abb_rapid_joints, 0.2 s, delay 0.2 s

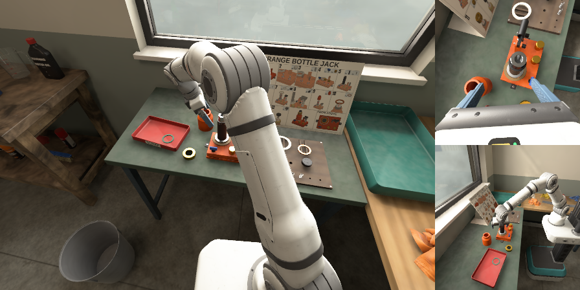R joints -32 39 80 -26 70 -62, 617 242 162, 13 -41 -90, -96 -26 -2, 104. Torso joints 488. Base. Camera 1 156 684, 66 5 -75, 8 -100 0
MoveAbsJ [-32.2,39.5,79.7,-26.0,69.9,-61.8], vmax, fine, tool0;
g_MoveTo 103.7;
Set_torso [487.9];
Set_base [0.0,0.0,0.0];

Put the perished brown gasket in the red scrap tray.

MoveAbsJ [-36.1,40.8,95.4,-49.1,61.7,-50.7], vmax, fine, tool0;
Set_base [-0.1,0.0,0.0];
